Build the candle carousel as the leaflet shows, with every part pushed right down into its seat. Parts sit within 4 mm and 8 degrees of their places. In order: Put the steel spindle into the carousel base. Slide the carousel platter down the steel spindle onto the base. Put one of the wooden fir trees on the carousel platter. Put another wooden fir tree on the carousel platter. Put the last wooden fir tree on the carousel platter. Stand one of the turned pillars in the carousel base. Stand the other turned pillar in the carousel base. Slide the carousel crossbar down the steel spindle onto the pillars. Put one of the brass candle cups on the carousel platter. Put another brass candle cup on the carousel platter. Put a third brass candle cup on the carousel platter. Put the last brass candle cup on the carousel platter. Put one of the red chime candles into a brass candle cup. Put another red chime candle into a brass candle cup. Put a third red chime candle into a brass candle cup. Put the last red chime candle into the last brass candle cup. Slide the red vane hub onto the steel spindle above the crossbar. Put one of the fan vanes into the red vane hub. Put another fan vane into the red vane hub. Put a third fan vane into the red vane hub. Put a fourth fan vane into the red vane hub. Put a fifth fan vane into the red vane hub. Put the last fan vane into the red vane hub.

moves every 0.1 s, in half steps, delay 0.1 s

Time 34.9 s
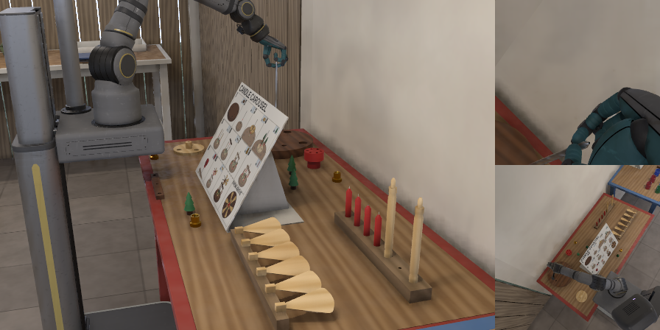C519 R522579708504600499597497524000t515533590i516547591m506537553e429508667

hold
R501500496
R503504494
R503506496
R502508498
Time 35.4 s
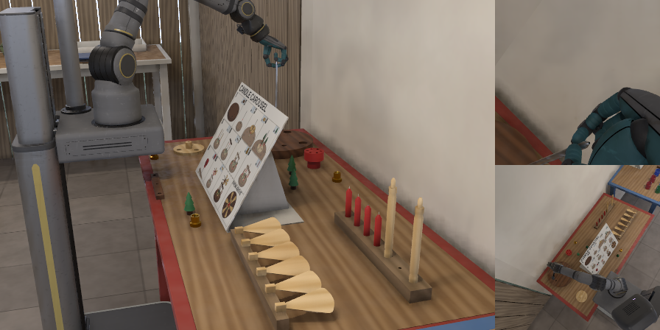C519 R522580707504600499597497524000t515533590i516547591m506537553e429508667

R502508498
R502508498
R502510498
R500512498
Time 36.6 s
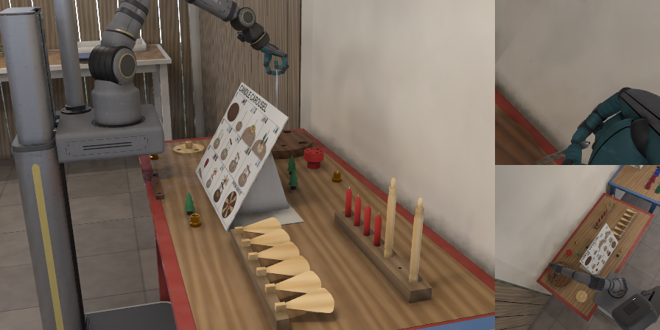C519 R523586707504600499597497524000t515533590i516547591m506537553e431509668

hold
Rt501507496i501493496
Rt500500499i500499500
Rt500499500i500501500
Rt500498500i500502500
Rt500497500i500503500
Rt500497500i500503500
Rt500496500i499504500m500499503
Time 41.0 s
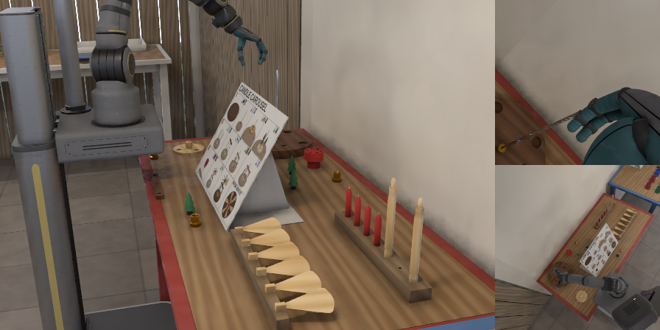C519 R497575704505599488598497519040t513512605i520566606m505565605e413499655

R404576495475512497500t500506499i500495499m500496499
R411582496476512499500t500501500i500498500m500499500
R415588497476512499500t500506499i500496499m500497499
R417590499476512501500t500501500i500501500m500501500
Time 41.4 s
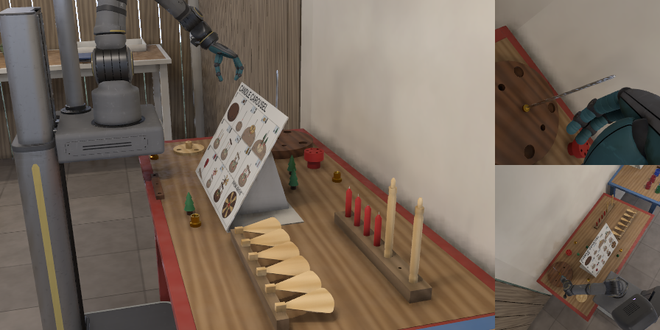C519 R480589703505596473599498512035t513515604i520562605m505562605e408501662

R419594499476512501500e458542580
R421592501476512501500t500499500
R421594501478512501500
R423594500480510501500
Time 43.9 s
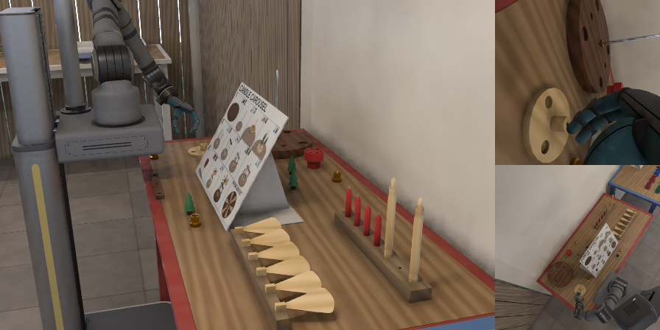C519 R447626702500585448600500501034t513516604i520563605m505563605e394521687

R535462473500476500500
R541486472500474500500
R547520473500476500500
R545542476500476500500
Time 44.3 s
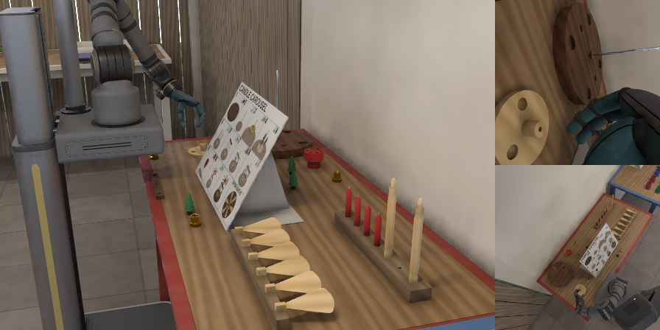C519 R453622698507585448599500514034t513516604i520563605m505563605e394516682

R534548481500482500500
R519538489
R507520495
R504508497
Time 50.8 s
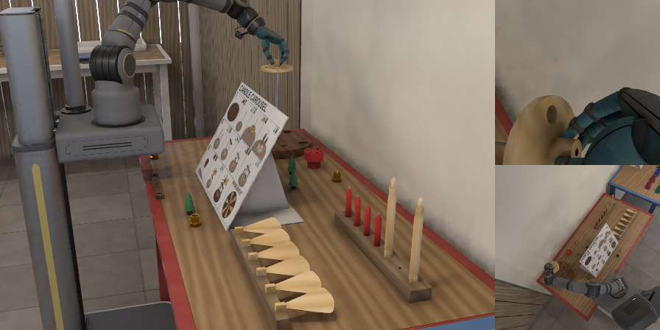C519 R522574708513587452598498522013t513526604i520552605m505553605e428516679

R502508498
R500508498
R500506498
hold
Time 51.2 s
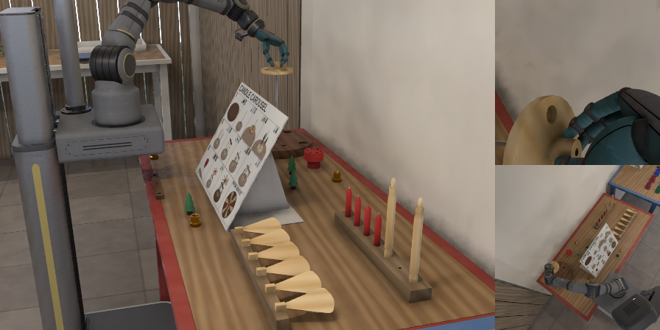C519 R522575708513587452598498522013t513526604i520552605m505553605e428516680

hold
Rt500518494m500489495
hold
hold
hold
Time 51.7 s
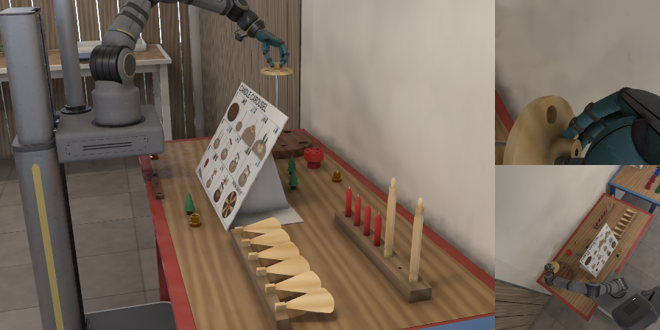C519 R522576708513587452598498522014t513526604i520552605m505552605e428516680

hold
R499500496
hold
hold
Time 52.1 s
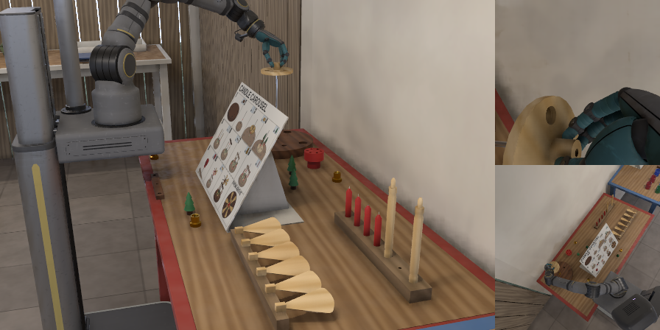C519 R522576708513587452598498522014t512526604i520552605m505552605e428516679

R502498498
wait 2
R500506498
R500514498
R500530498
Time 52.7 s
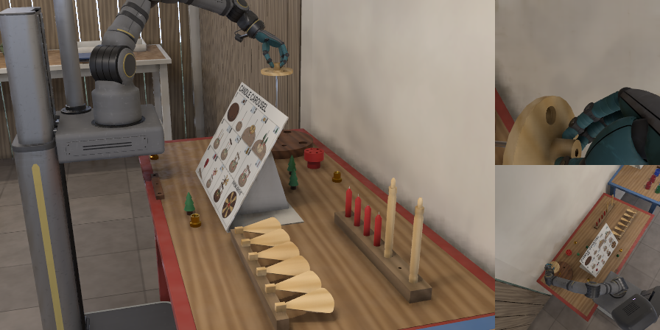C519 R522577708513587452598498522014t512526604i520552605m505552605e428516680

R502542498
R502556500500502500500
R500564500
R500568500
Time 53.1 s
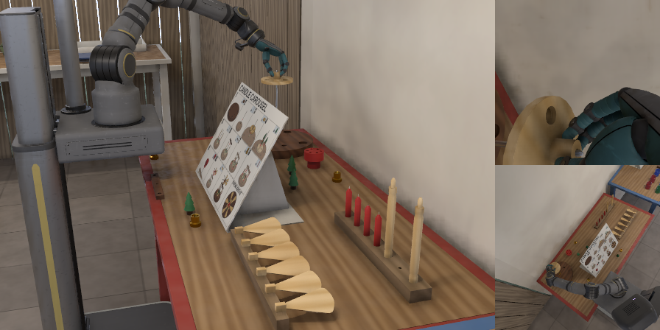C519 R522585708512587452598498521014t512526604i520552605m505552605e428518682

R500570498
R500570498
R500570498500502500500t502518494
R500568500
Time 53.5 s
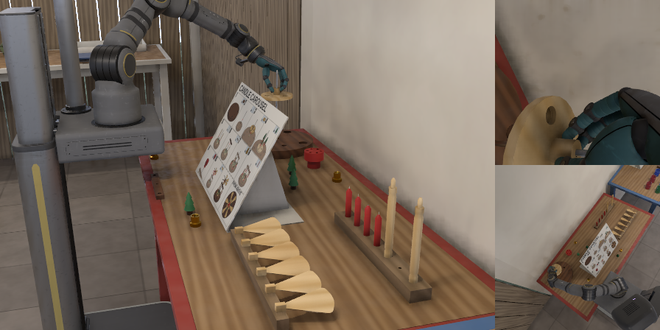C519 R522599708512587452598498520014t512526604i520552605m505552605e430525687

R502568500
R502568498
R500568498502502500500
R500568498
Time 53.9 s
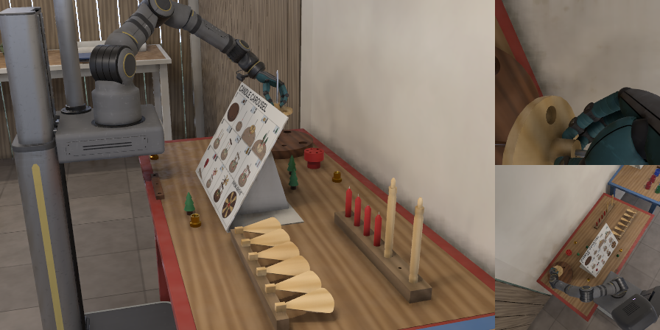C519 R522612708511587452598498519014t513526604i520552605m505552605e431532691

R500568498500502500500
R500566498
R500562500
R500550498
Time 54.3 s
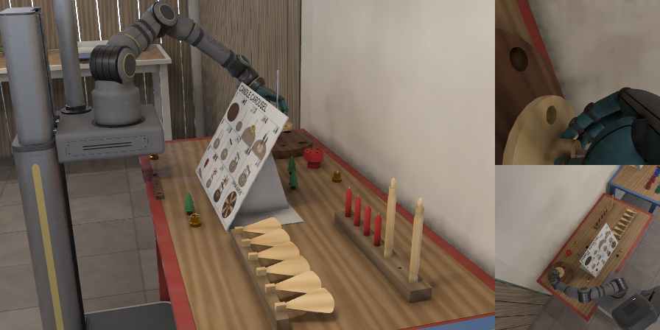C519 R522625708511587451598498519014t513526604i520552605m505552605e433540694

R502538498
R502524498
R502514498
hold
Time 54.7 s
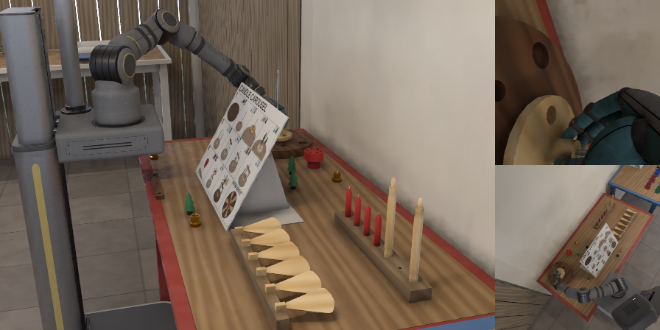C519 R522630708511587451598498519014t513526604i520552605m505552605e434544695

hold
R502500498
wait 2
Rt503519494
Rt502516494i499494498m500491495
Rt501507498i499497499m500496498
R500502498t500499500i500501500m500501500
Rt500499500
Rt500499500i500502500m500502500
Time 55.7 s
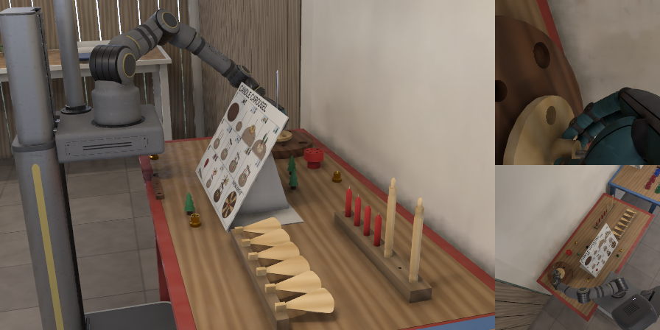C519 R522630708511587451598498519016t512524604i520553605m505553605e434544695

Rt500498500i500502500m500502500
R502500498t500496500i500504500m500504500
Ri500504500
Rm500503500
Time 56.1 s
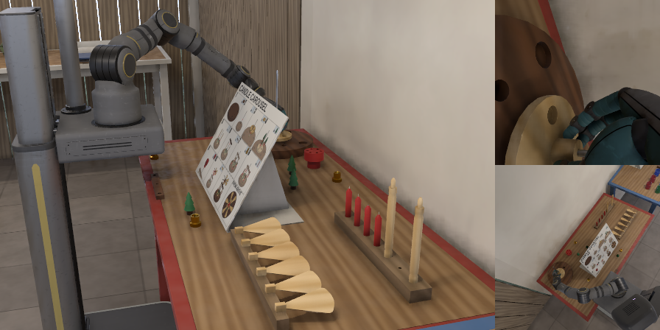C519 R522631708511587451598498519022t512521604i520556605m505556605e434544695

Rt500499500m500502500
hold
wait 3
Ri500501501
R500500498500502500500e517488488
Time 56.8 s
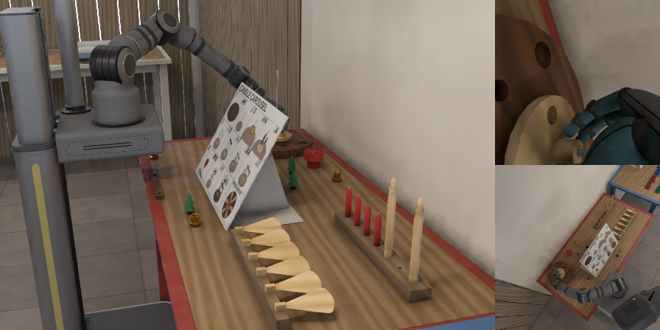C519 R522631708511587451598498519026t512520604i520558605m505559605e434544695

Re531480478
Re540474468
Re540478466
Re542480464
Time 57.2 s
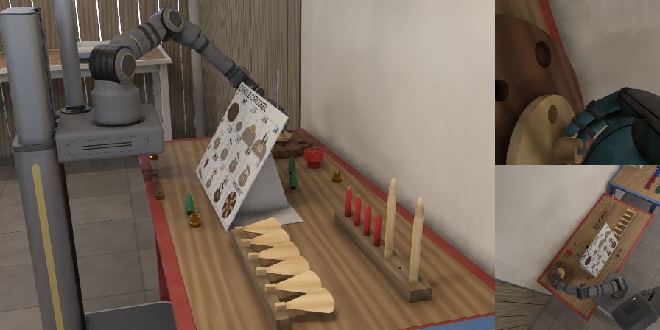C519 R522631708511587451598498518027t512519604i520559606m505559605e440540690

Ri500499499e541484462
Re543488460
hold
hold
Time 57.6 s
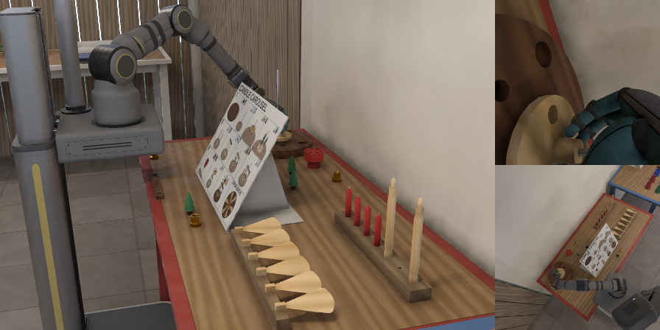C519 R522631708511587451598498518026t512519604i520558605m505559605e446539685

Ri500501500
R500498500
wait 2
R499488504t500496500i500504500m500504500
R498474512
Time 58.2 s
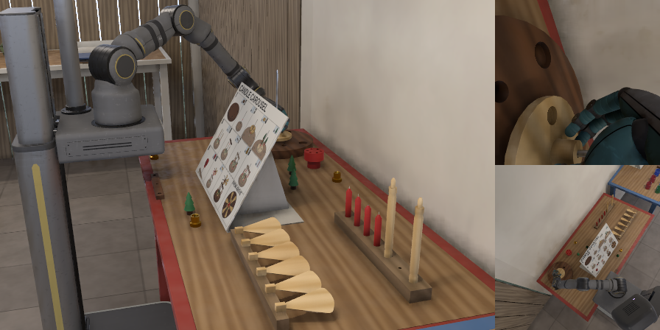C519 R522630708511587451598498518027t512519604i520559605m505559605e447538684

R495456523
R492444531
R491436536
R491434536t501499500i500501500m500501500
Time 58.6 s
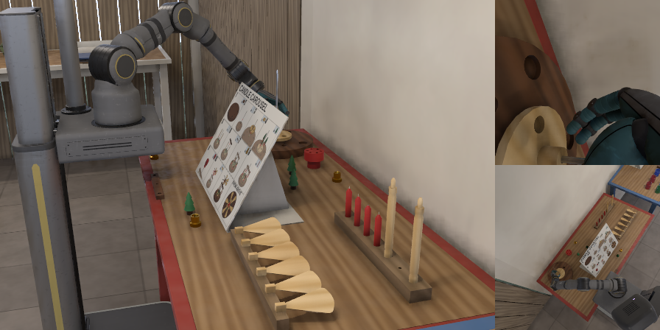C519 R521622713511587451598498518034t512516604i520563605m505563605e446535683

R484424528e490466485
R472412518m500501500e481452480
R459400495t500499500
R448396473
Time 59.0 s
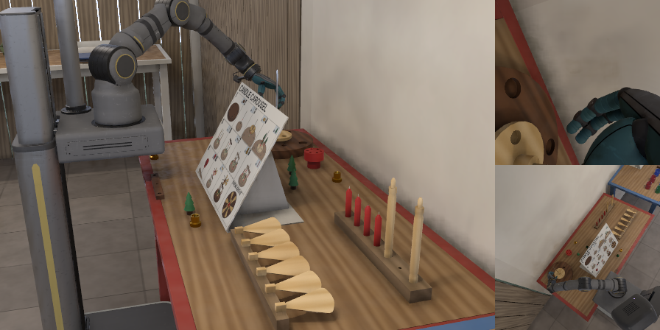C519 R517608718511587451598498518036t513515604i520564605m505564605e442526680

R442398447
R440404429
R442414415
R447422404500502502500
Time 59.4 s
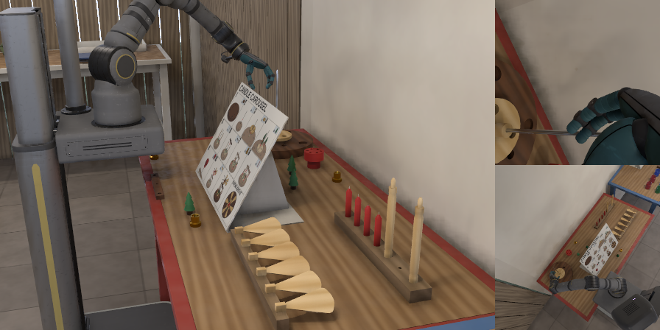C519 R507590709512587452598497518036t513515604i520564605m505564605e432509668

R454430395502504502500
R461436388506506503500
R468442381508510503500
R471450377511510505500
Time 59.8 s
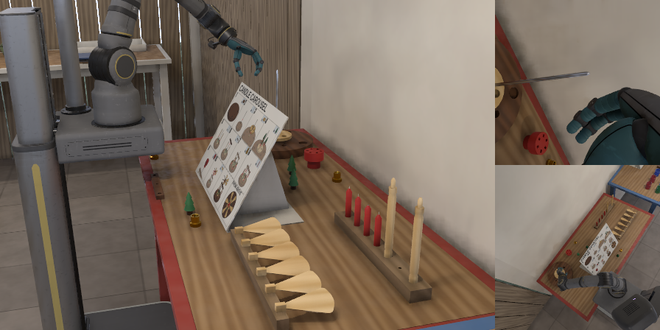C519 R498577690510588454599497516036t513515604i520564605m505564605e419499650

R477456372511512505500
R482464369510512503500
R486468369512514502500
R488474366512514502500
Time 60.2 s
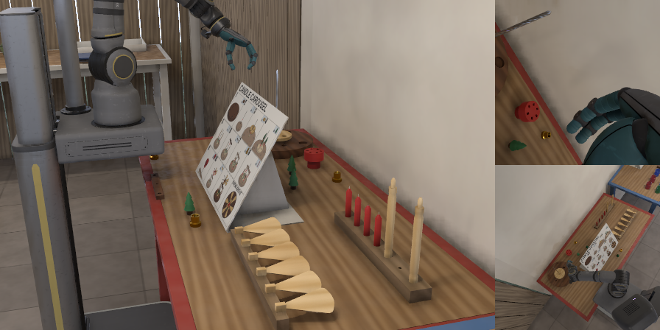C519 R494569667506591460599498510036t513515604i520564605m505564605e406497635

R488478366514514502500
R490484366514514502500
R490490366514514502500
R490496366514514502500
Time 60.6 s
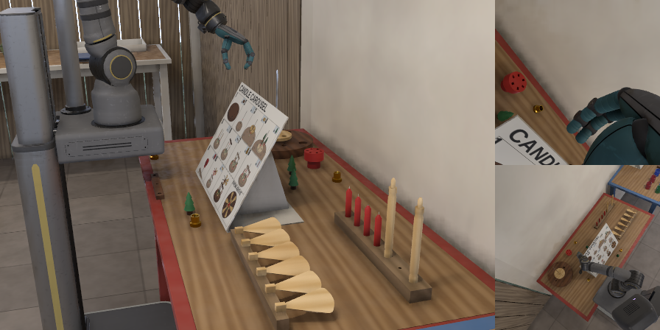C519 R492566646502595468600498502036t513515604i520564605m505564605e396499627

R488502366514514500500e459518465
R486506367514514500500e465518466
R484514369514514500500e470516470
R481522371514514498500
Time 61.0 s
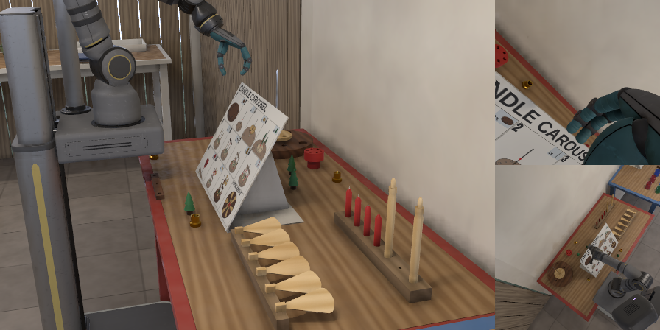C519 R489566619499598478600499492036t513515604i520564605m505564605e387503618

R473534376514514498500
R466544382514514498500
R457558391514514498500
R448568402512512498500
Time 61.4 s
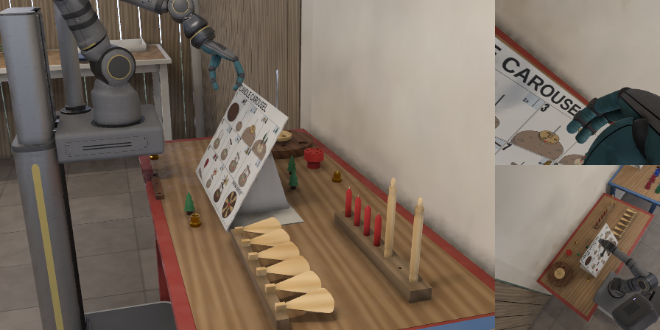C519 R484573596499599488599499484036t513515604i520564605m505564605e383506614

R440582417512512498500e476524473
R438590432510512499500e476524473
R436600446510510499500e487516480
R438604456508510499500e500510484
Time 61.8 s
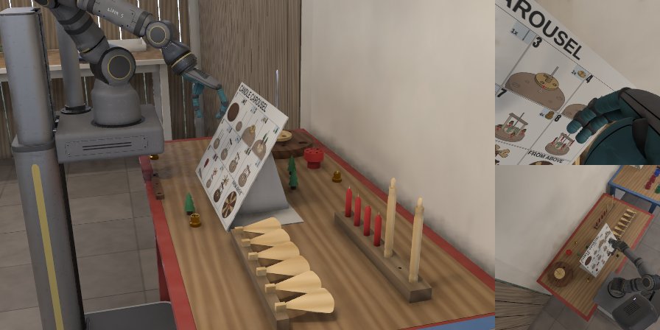C519 R473589581500600496597499476036t513515604i520564605m505564605e379510609

R441610468506506499500e511508478
R446612477504504499500e522508469
R456612486e541506460
R466604490e559502458
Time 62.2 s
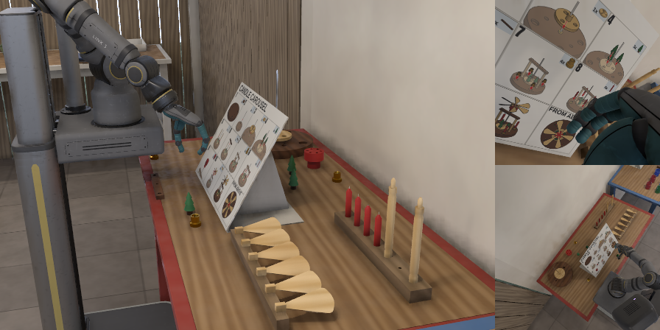C519 R462609576501600501596499473036t513515604i520564605m505564605e382512603

R481580494498502502500e564498463
R490554499
R496526499
hold
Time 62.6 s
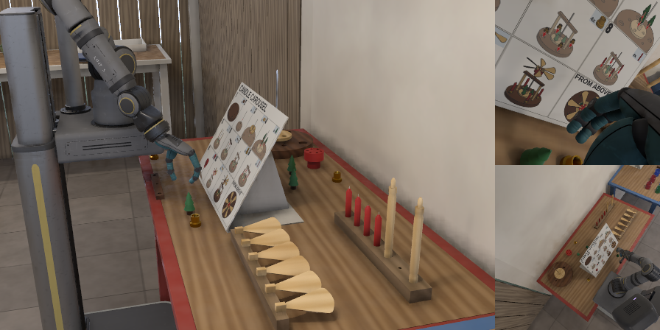C519 R458623575500600500596500472036t513515604i520564605m505564605e391513597

hold
R502500502
hold
hold
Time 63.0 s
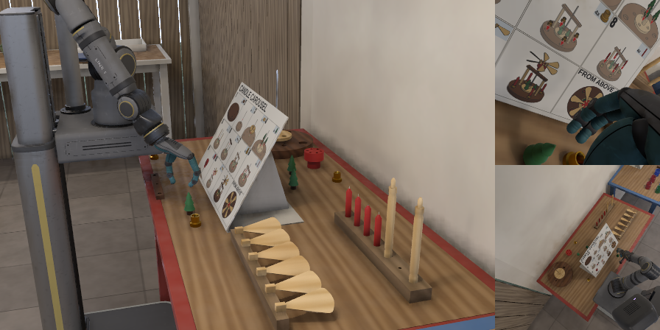C519 R458624575500600500596500472036t513515604i520564605m505564605e392512597

R508508501
R514518500
R520532499
R518542500t500503500i500498500m500497500
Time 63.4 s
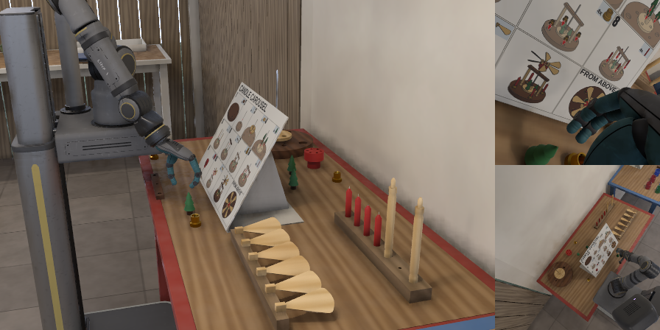C519 R459625575500600500596500472036t513515604i520564605m505564605e394512596

R514552500t500505500i500496500m500495500e543530462
R506558501m500495500e529538458
R502550500t500504500i500496501e513540462
R500536500i500499500m500498499e502532473
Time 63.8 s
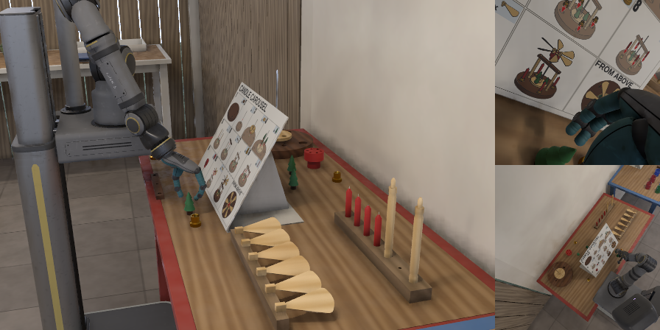C519 R462636575500600501596500472028t513519604i520560605m505559605e403519588

R500518500t500501500m500499500e498518486
Rt500502500i500499500m500498500
Rt500506499i500497500m500497500
R502500502t500503500m500498500
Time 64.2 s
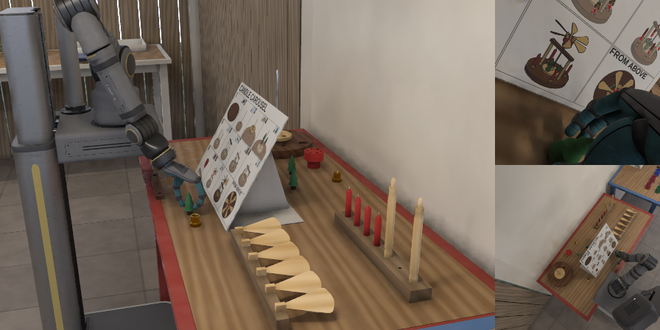C519 R461639575500600500596500472025t513521604i520559605m505557605e402521586

Rt500504500i500495500m500495500
Ri500496500
Rt500503500i500496500m500495500
Rt500498500i500495500m500501500
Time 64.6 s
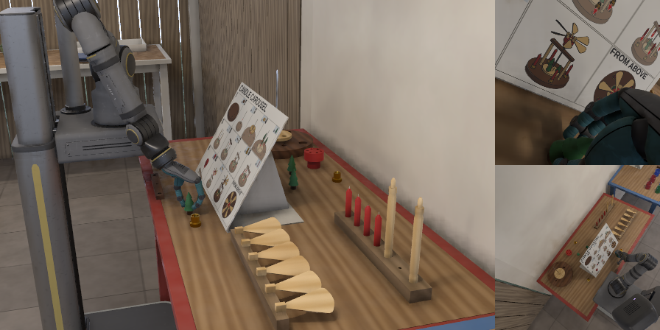C519 R461639575500600500596500472017t513524604i520554605m505554606e403521586

Ri500495500
Rt500502500i500500499m500498499
Rt500508499i500500499m500496499
Rt501509498m500495499
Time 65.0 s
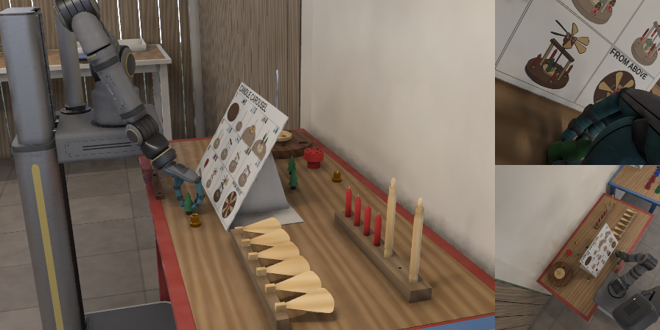C519 R461639575500600500596500472017t513523605i520552605m505553605e403521586

Rt500507498i499499500m500497499
R502498500t500507498i499497499m500495498
R502488500
R502472502e478486515
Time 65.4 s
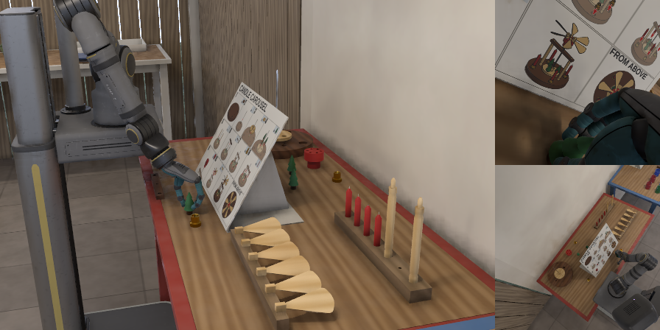C519 R461639575500600500596500472015t513525604i520552605m505553605e402521587

R504442503t501507498
R509414505t501508498
R518394512m500495498
R527384519t501509498i500496500m500494498
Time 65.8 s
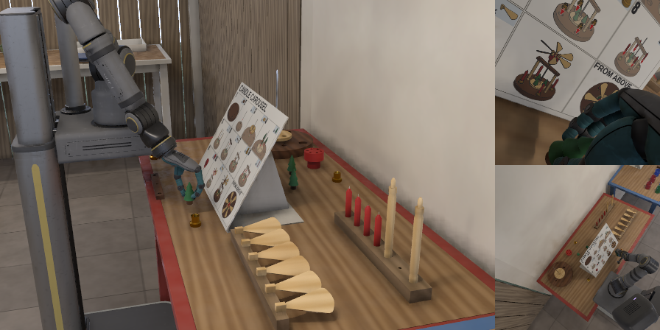C519 R462630575500600500596500472014t513525604i520552605m505553605e398516592

R538384527t501510497i499496499
R545386534
R554392541500502500500
R561396548500504498500
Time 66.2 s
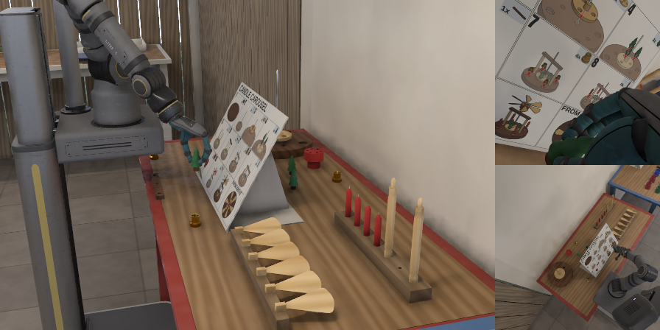C519 R469606580500600500596500472014t513526604i520552605m506553605e392504611

R568402555502506498500
R571408561502508500500
R571412565502510500500
R570416571502512500500
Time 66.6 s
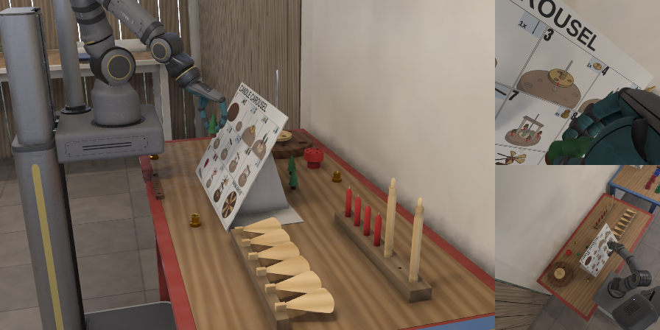C519 R481588590500600500595500468014t513526604i519552605m506553605e395499624

R569420575502512498500
R570424581500512498500
R566432588500512500500
R563440596500512500500
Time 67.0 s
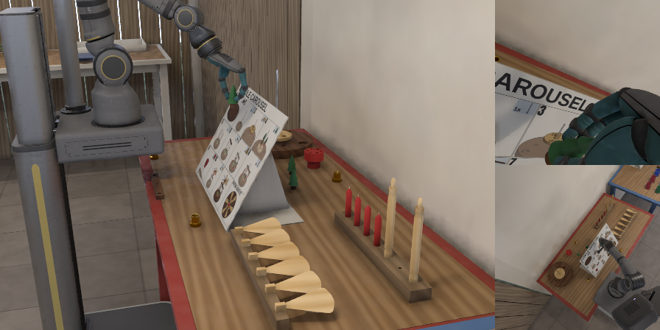C519 R493574604500600500592500461014t513526604i519552605m506553605e398497631

R559454605502512500500
R553468612500514500500
R548484617500514500500i500496499m499493497
R542500619500514498500
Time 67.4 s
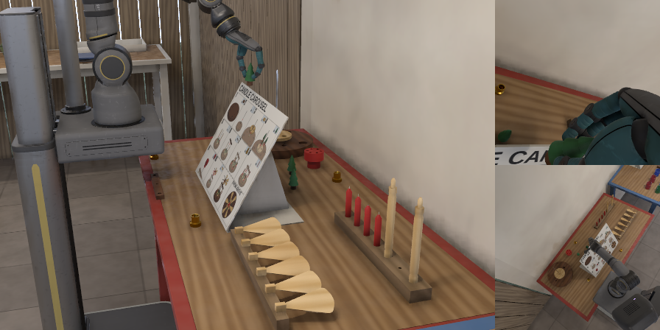C519 R502566621500600500589500454014t513526604i519552605m506553605e403497634

R535516622502514498500
R528528621502514500500
R524538620502514500500
R522546616500514500500
